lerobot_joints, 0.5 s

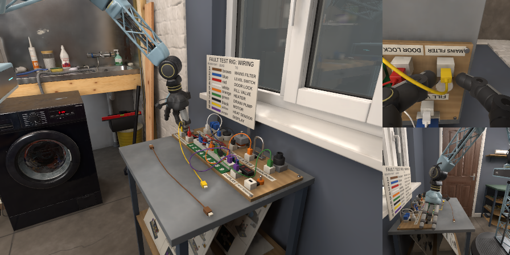R joints -45 64 -37 98 -105 -33 50, 754 228 61, 18 7 -98, -4 100 6, 27, tips 0 -26 176, 30 119 162, 0 24 178, -30 119 162. Torso joints 649. Base. Camera 354 -707 447, 40 84 -36, 90 -44 -2
{"j1.pos": -45.0, "j2.pos": 64.4, "j3.pos": -37.4, "j4.pos": 98.3, "j5.pos": -105.3, "j6.pos": -32.6, "j7.pos": 50.0, "grip.pos": 18, "thumb_x.pos": 0.0, "thumb_y.pos": -26.0, "thumb_z.pos": 175.6, "index_x.pos": 30.3, "index_y.pos": 118.9, "index_z.pos": 161.7, "middle_x.pos": 0.0, "middle_y.pos": 24.1, "middle_z.pos": 178.0, "ring_x.pos": -30.3, "ring_y.pos": 119.3, "ring_z.pos": 161.7, "t1.pos": 649.5, "forward.pos": 0.0, "left.pos": 0.0, "turn_left.pos": 0.0}

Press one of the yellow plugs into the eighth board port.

{"j1.pos": -43.9, "j2.pos": 67.6, "j3.pos": -39.0, "j4.pos": 88.9, "j5.pos": -124.3, "j6.pos": -44.9, "j7.pos": 49.3, "grip.pos": 17, "thumb_x.pos": 0.0, "thumb_y.pos": -25.2, "thumb_z.pos": 175.7, "index_x.pos": 30.3, "index_y.pos": 124.1, "index_z.pos": 156.7, "middle_x.pos": 0.0, "middle_y.pos": 23.9, "middle_z.pos": 178.3, "ring_x.pos": -30.3, "ring_y.pos": 124.8, "ring_z.pos": 157.3, "t1.pos": 648.9, "forward.pos": 0.0, "left.pos": 0.0, "turn_left.pos": 0.0}
